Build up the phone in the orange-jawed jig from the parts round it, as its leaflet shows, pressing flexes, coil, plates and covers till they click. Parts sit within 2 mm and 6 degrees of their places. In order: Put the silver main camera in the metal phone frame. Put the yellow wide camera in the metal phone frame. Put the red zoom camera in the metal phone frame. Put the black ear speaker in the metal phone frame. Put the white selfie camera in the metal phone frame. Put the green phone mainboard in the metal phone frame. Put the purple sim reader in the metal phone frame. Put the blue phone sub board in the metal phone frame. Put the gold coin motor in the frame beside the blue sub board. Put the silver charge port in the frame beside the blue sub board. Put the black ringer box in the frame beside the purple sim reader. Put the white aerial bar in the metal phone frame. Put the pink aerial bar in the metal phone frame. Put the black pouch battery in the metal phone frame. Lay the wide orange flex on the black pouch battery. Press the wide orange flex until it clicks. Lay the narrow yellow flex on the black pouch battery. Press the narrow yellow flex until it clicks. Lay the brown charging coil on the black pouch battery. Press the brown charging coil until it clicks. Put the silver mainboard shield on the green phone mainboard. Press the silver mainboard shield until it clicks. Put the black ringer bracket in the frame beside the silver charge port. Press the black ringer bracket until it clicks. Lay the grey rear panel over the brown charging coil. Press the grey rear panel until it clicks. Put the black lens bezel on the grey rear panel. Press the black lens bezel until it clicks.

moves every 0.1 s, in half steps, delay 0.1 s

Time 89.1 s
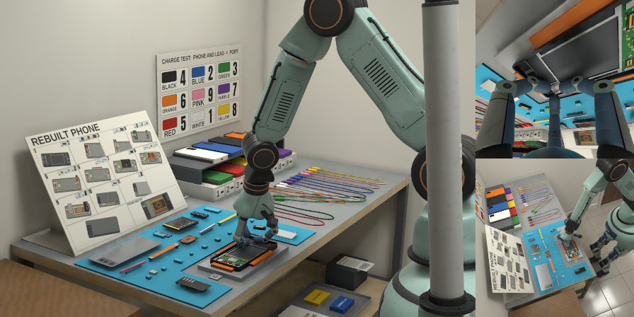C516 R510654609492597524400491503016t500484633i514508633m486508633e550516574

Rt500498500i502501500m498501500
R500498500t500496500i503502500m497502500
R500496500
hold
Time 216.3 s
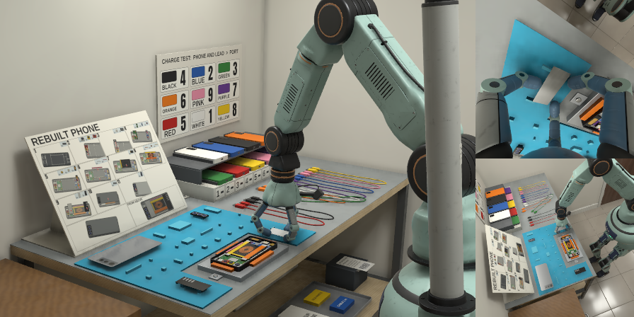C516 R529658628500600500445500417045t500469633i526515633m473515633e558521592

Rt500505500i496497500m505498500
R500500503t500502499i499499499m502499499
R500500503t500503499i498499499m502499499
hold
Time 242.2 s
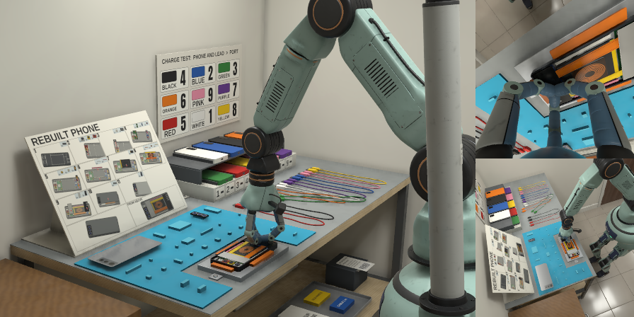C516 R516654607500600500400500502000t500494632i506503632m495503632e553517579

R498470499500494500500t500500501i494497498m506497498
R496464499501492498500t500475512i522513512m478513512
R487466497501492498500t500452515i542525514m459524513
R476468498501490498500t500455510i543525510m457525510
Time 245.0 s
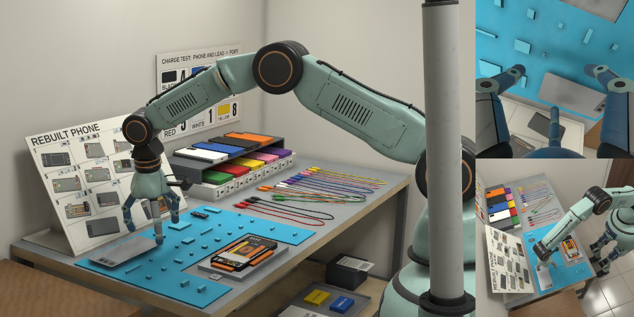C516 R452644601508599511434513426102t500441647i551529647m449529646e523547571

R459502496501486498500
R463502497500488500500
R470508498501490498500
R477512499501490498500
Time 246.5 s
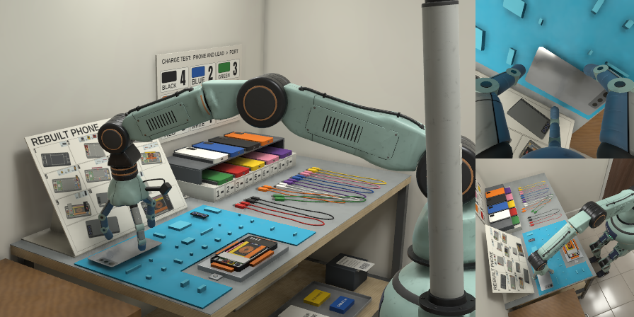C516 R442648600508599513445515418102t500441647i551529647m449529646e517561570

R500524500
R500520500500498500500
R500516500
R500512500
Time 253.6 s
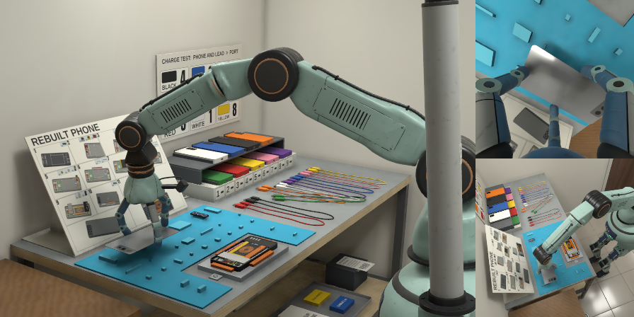C516 R457645600507599513446515417090t500447647i548526646m455524647e527539569

R605500498498498499500
R603500497
R603500497
R605500495
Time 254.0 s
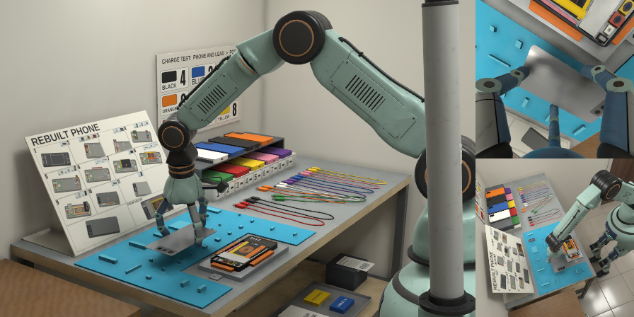C516 R480645600507599513446514417090t500447647i548526646m455524647e539524569

R602500495
R598500497498500496500
R591500499
R568506498498498499500
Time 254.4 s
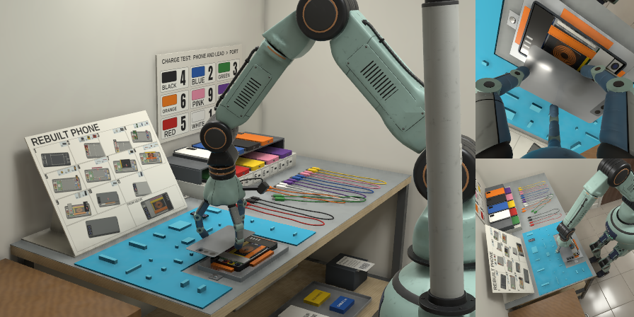C516 R502645599508599512447514417090t500447647i548526646m455524647e549515569

R544510498
R521508500
R506502500
hold
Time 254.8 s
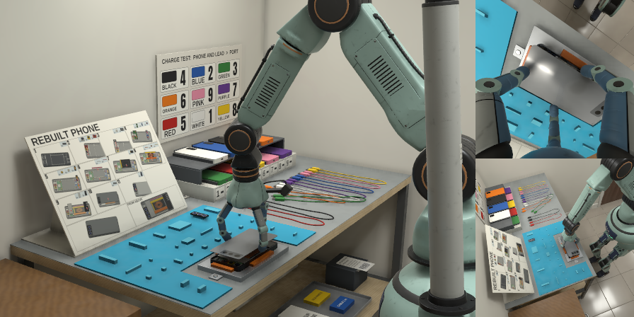C516 R510647599508599512447514416090t500447647i548526646m455524647e551514569

hold
hold
hold
hold
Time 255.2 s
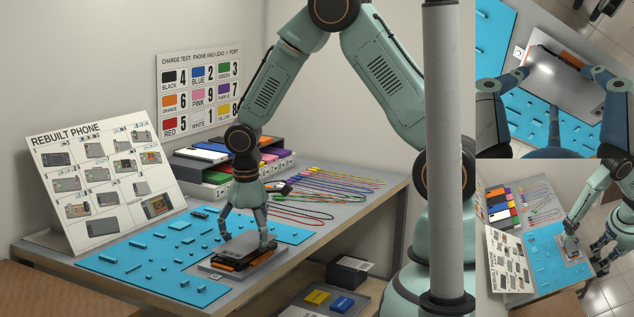C516 R510647599508599512447514416090t500447647i548526646m455524647e551514569

hold
R500508500
R500516500
R500516500
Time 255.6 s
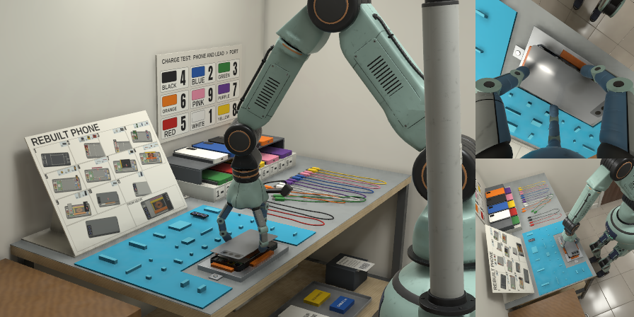C516 R510648599508599512447514416090t500447647i548526646m455524647e550515570

R500510500
R501506498
hold
hold
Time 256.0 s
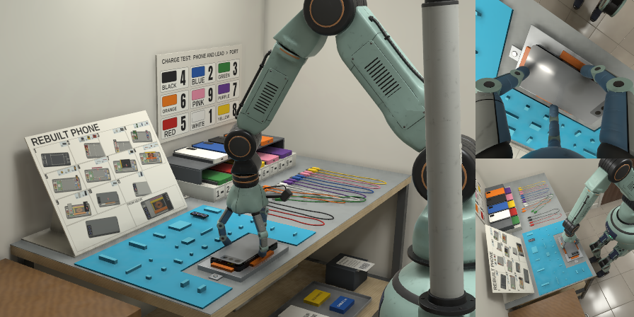C516 R510650599508599512447514416089t500447647i548526646m455524646e549515570

hold
hold
Ri497500500m503500500
R500500503t500497500i500502500m499503500
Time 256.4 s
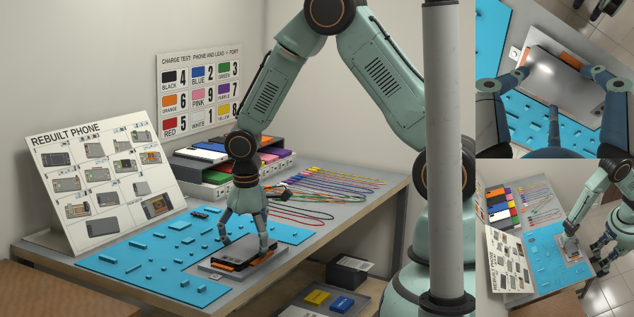C516 R510650599508599512447514416089t500447647i548526646m455524646e549515570

Rt500494500i503504500m495505500
R500500503t500493500i504504500m493506500
R502492501i504503500m493505500
R500484500m494504500
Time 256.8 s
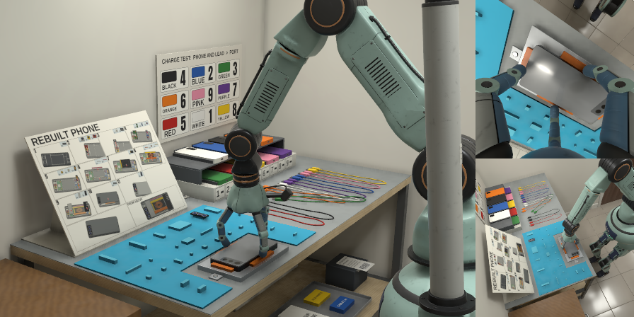C516 R510649599508599512447514416103t500440647i551530646m449529647e550515570

R498478496497500500500m498501500
R495480490495500503500
R494488489493500505500m501499500
R494496489493500505500
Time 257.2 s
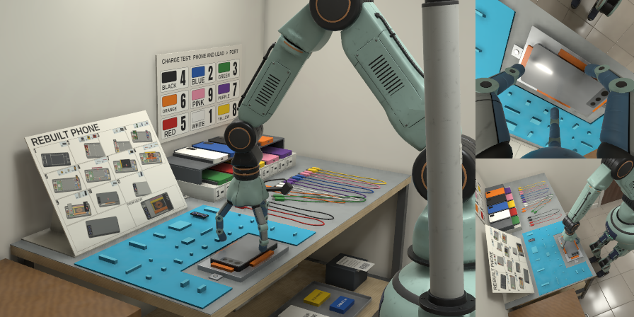C516 R510645597506599509447510416105t500440647i552530646m447531647e552513569

hold
hold
hold
R498500499t500512500i489494500m511494500
hold
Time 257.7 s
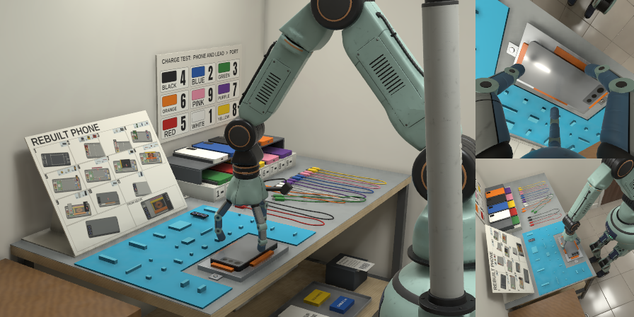C516 R509645596505600507447508416104t500440647i552530646m448530647e552513569

R500502497499500502500i489494500m510494500
R498502496t500504500i490494495m510494495
R497500497499500502500t500503500i490494492m511494492
R497500497497500500500t500507497i488493487m512494488
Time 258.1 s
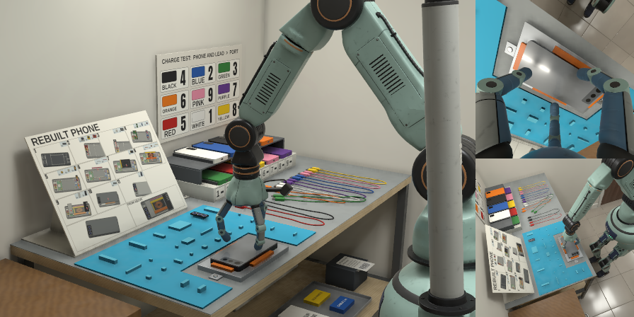C516 R509645596504600506447507416073t500452647i537521644m463521644e552513569

R500500497497500500500t500511491i489494490m511494490
R500502497497500503500t500512489i490494495m510494494
R498502496t500512490i491495499m509495498
R498500496497500500500t500509494i491494499m509494499
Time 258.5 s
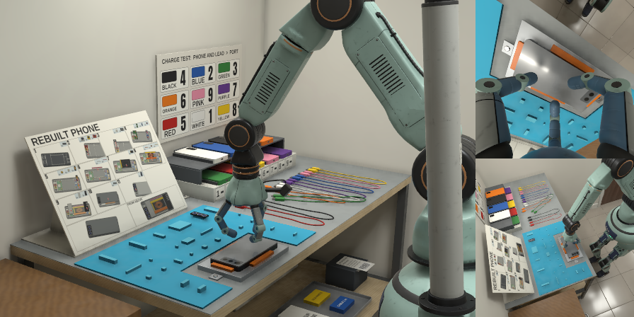C516 R508646595503600504447505415043t500465637i523514633m476514633e553513569

R498500496496500502500t500506497i495497500m505497500
R498502499t500505499i496498500m504498500
R498502499499500502500t500506500i498499500
R498502496499500502500t500506500
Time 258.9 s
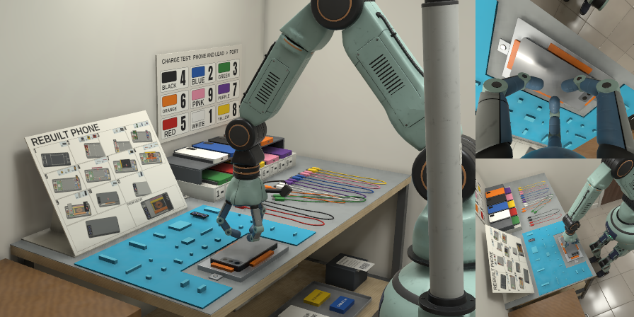C516 R508646594502600502447503415027t500474633i516510633m483510633e553513570

R498500496496500502500t500505500
Rt500500499
R498500499499500502500t500503498i495497497m505497497
Rt500503500i500499500m500499500
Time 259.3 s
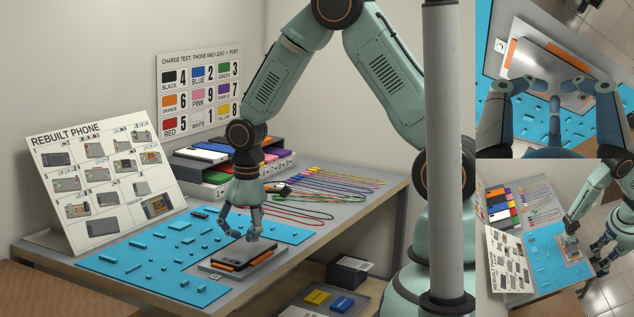C516 R508646594501600501447501415022t500479632i515509633m484509633e553513570

R500502497499500502500t500504499i496498498m504498498
Rt500501501i502501501m498501501
R498504499
R498506499
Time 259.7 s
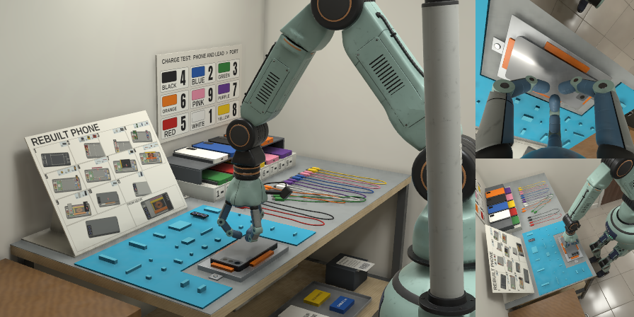C516 R508646593500600500447500415017t500482632i514508632m486508632e553513570

R500508500
R500508500
R500508500
R500510500
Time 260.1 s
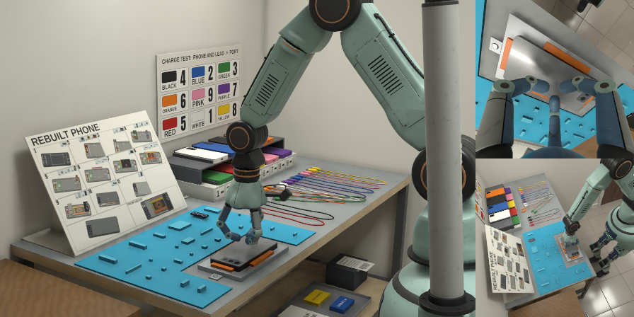C516 R507648593500600500447500415019t500482632i515509632m485509632e552514571

R500510500
R500506500t500505500i496498500m504498500
R500506500
R500506500t500505500i496498500m504498500
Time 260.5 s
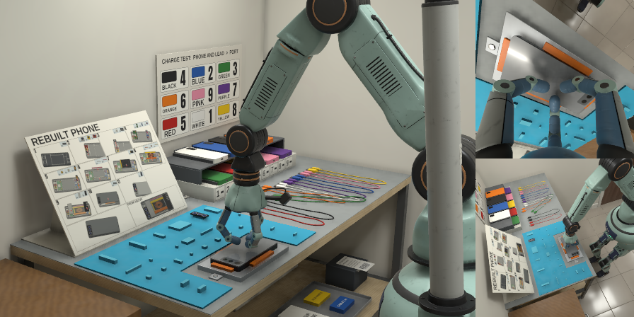C516 R507650593500600500447500415015t500485633i513508632m486508632e550515571

R500506500t500504500i496498500m504498500
R500504500t500504500i496498500m504498500
R500504500t500504500i496498500m504498500
R500504500t500505500i496497500m504497500
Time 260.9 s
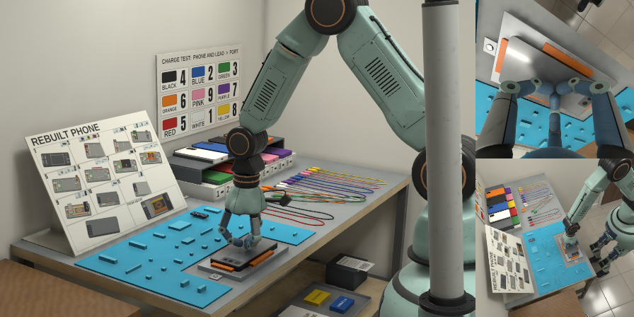C516 R507651593500600500447500415004t500490633i509505632m491505632e550515572

R500504500t500505500i496497500m504497500
Rt500502500i498499500m502498500
R500502500t500503498i496497497m504498497
Rm504497497
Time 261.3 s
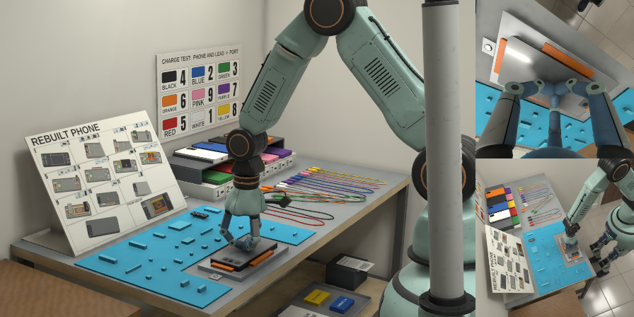C516 R507652593500600500447500415000t500493634i507504634m493504633e550516572

Ri496497497
Rt500504498
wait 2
R500504500
R500510500
R500514500
R500514500t500505496i493496495m507496495
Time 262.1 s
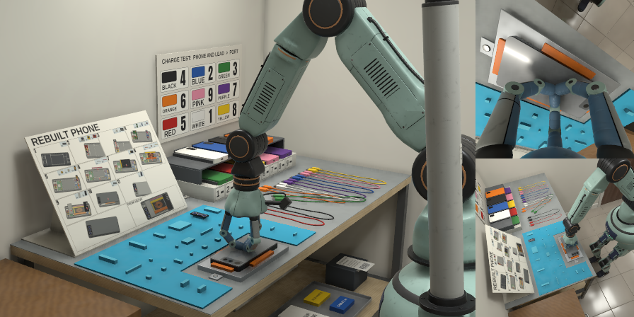C516 R507653593500600500447500415000t500493633i507504633m493504633e549516572

R500520500t500510492i487492489m513492489
R500522500t500514489i481489483m518489483
R500522500i483490486m517490486
R500520500
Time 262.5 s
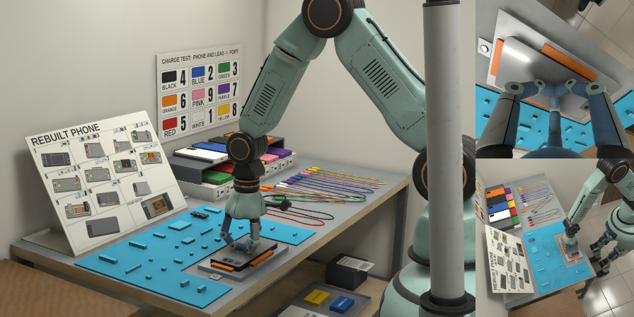C516 R507654593500600500447500415000t500494631i506504631m494504631e548517572

Rt500513492
hold
hold
R500496500
R496474507t500512492i484490487
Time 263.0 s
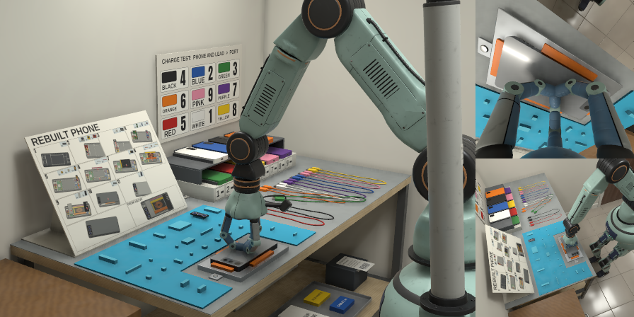C516 R508653593500600500447500415000t500495632i505504632m494504632e549517572

R483462535t500505494i491494491m509494491
R469468563t500491499i505502498m495503498
R459484584t500482501i515509501m485509501
R454496593t500482502i516509502m484509502
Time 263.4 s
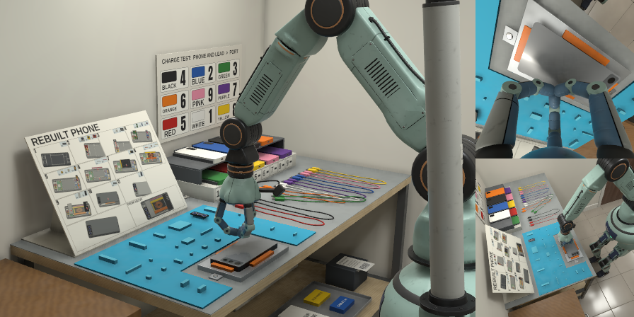C516 R501647605500600500447500415009t500486632i510506630m490506631e549518576

R454500593i512507502
R453500594t500496500
R455500596
R454500593
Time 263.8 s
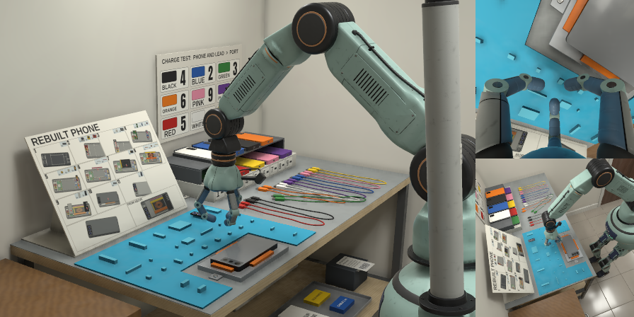C516 R491647626500600499447500415035t500474633i522513632m478512633e544529586

R454500593
R454500593
R457500590
R459502584
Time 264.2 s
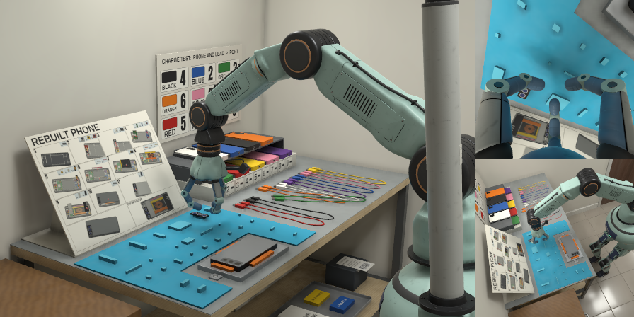C516 R481647646501600499447500415035t500475633i522513632m478512633e539545596

R467502566
R476500546
R486500525502502501500
R496500507
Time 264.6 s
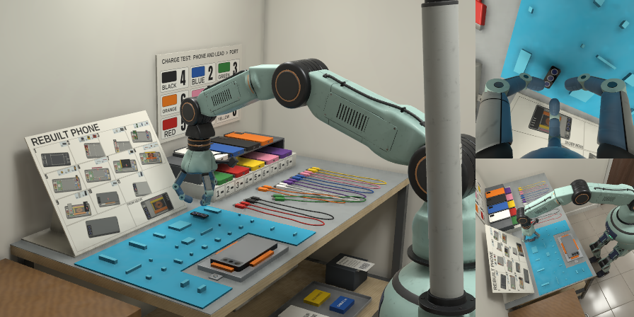C516 R475647657500600499446500416035t500475633i522513632m478512633e537558602

hold
hold
hold
hold
hold
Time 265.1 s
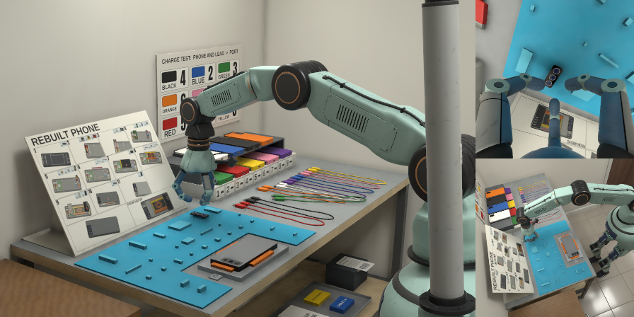C516 R475647657500600500446500416035t500475633i522513632m478512633e537558602

R498514499
R498528499
R498530499
R498528499
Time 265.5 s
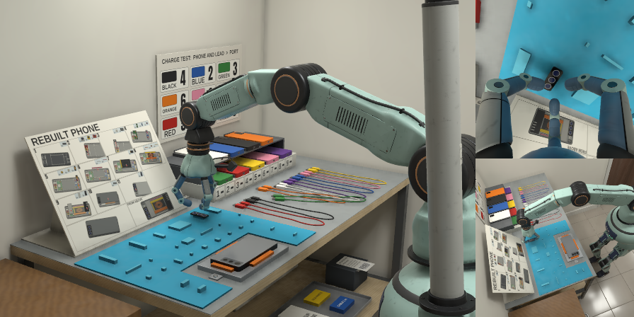C516 R475651657500600500446500416035t500475633i522513632m478512633e536560602

R498524499
R498520499
R498514499
R500510500
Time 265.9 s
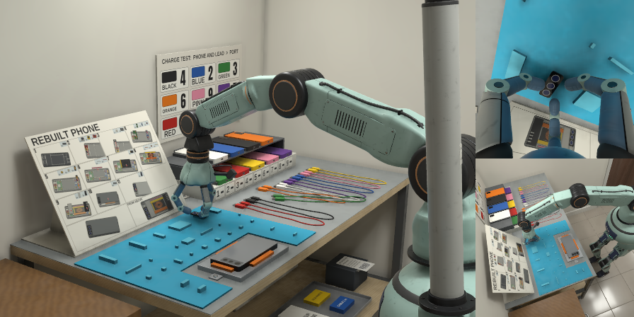C516 R475656656500600500446500416035t500475633i522513632m478512633e535563602

R500506500
Rt500506500i496498500m505498500
R500500503
R502500504t500505500i496498500m505498500
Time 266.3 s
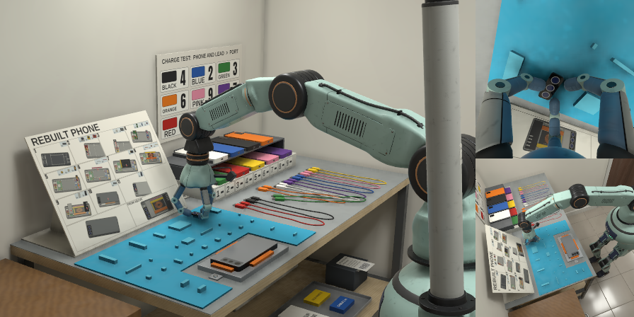C516 R475657657500600500446500416028t500479633i520512633m481511633e535563603

Rt500499500m501499500
R502500501t500500499i498498499m502497498
hold
Rt500502499i498498499m503498498
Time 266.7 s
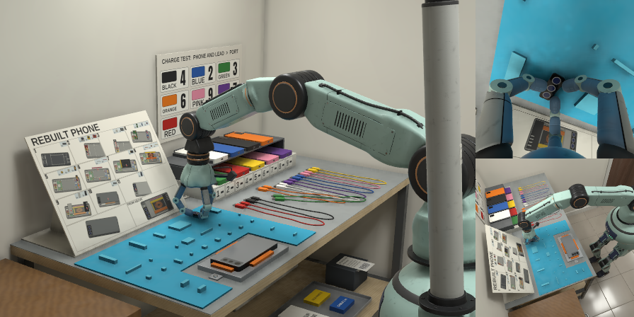C516 R475657657500600500446500416026t500478633i518511632m482511632e536563603

hold
Ri499499499m501499500
hold
hold
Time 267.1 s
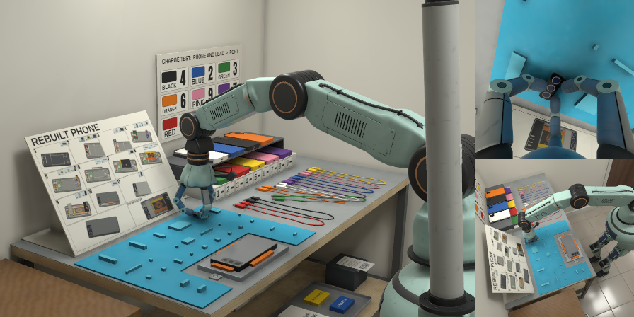C516 R475656657500600500446500416025t500478633i517511632m484511632e536563603

R500482500500498500500
R502464491
R511464462
R520476430
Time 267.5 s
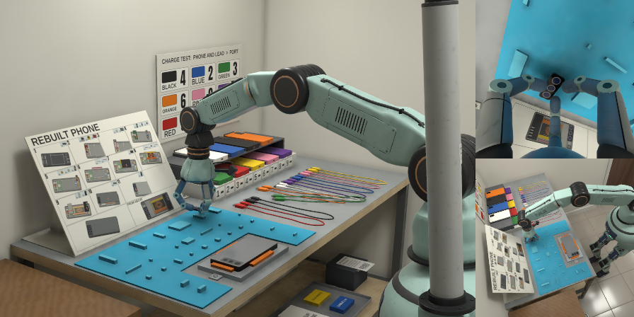C516 R476651654500600500447500415025t500478633i517511632m484511632e537555600

R527486407
R529494399
R531498397t500503498i501498500m500498499
R531500397
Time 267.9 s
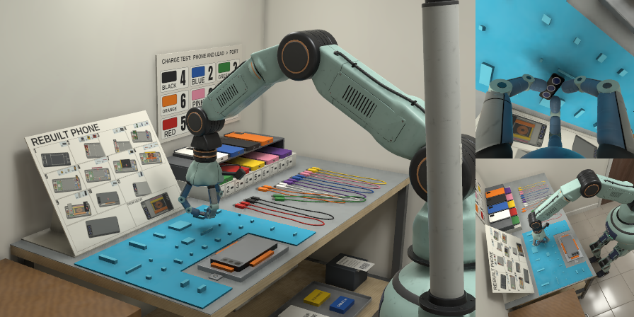C516 R483649632500600500447500415025t500478633i517511632m484511632e540536589

R529500396
R530500394
R529500399498498499500
R529500399
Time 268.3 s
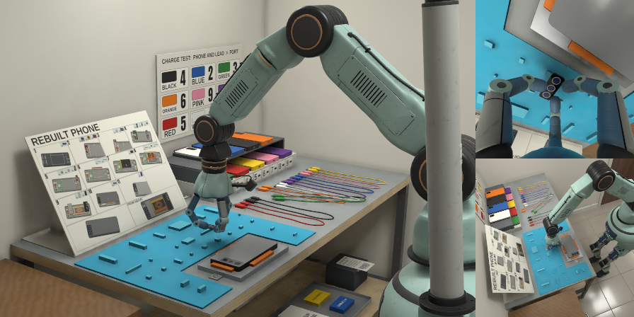C516 R489649609500600500447500415025t500478633i517511632m484511632e543525578

R531500397
R531500397t500502499i499499499m501498499
R527500402
R526502409
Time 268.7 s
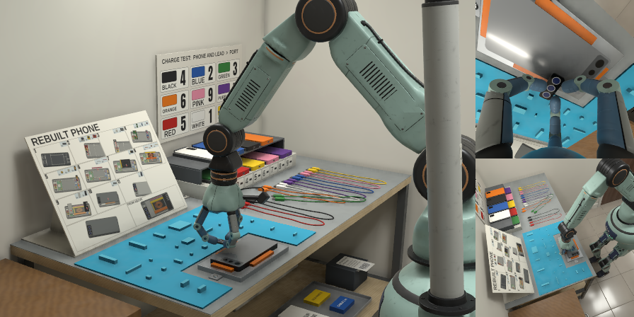C516 R496649587500600501448500415025t500478633i517511632m484511632e546517568

R520506430
R514510454
R507508477
hold
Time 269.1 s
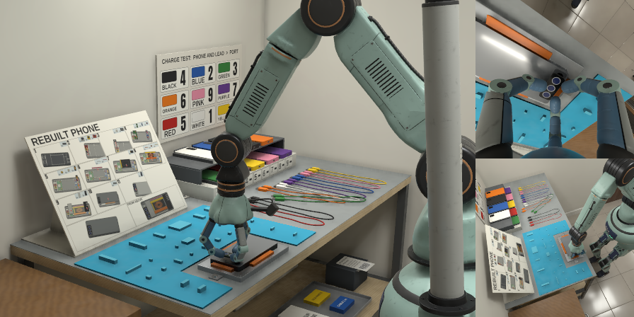C516 R500651575500600500448500415025t500478633i517511632m484511632e546515563

hold
hold
hold
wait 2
R500504500502500501500
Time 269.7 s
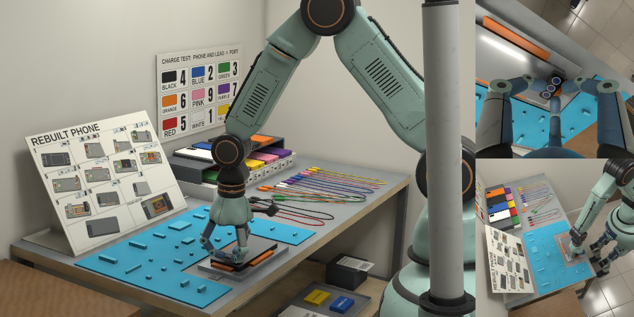C516 R500651575500600500448500415025t500478633i517511632m484511632e546515563

R500510500505500504500
R500510500505500504500
R500506500
hold
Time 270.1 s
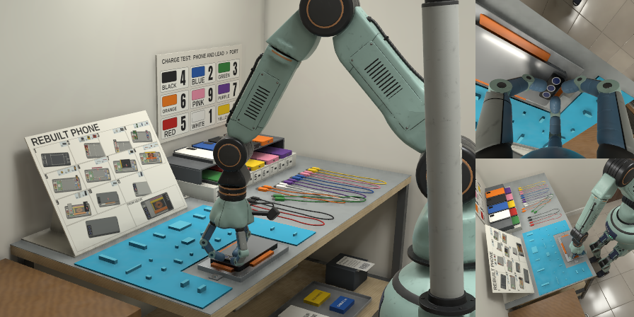C516 R500652576498600502448501415025t500478633i517511632m484511632e545516563

R500502500i500498500
hold
hold
hold
Rt500501500i500499500m500499500
